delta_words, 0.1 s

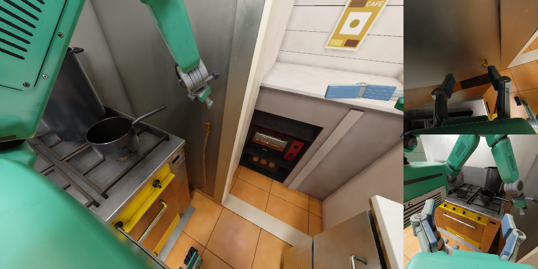R 220 106 178, -99 15 9, 11 16 98, 116. L 4 318 575, 15 77 62, 78 30 -56, 67. Base. Head 30 42. Camera 1382, 0 67 74, 100 0 0

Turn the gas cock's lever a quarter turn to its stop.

R right 0 tipaway 0 L down 11 near 3 tipright 2 B500500500
